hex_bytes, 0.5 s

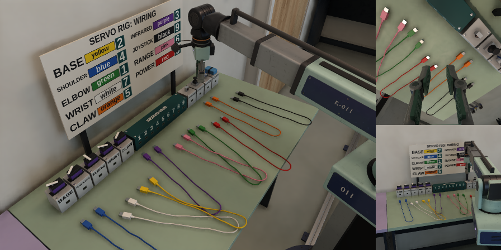R 50 599 984, 1 100 0, -11 0 99, 28. Base. Camera 1608, 0 65 76, 100 -1 0

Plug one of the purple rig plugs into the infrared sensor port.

B394C2A908107EAC8FB4F800800800
